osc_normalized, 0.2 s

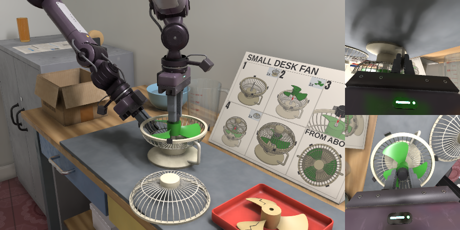R 536 -29 139, 1 0 -100, -75 -66 0, 29. L 513 72 63, 50 -50 -71, 70 71 -1, 8. Base. Camera 142 -818 483, 41 84 -36, 90 -44 0

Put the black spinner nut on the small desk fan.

[-0.004, 0.005, 0.006, 0.002, 0.007, -0.704, 1.00, 0.000, 0.000, 0.000, 0.000, 0.000, 0.000, 0.99, 0.000, 0.000, 0.000]
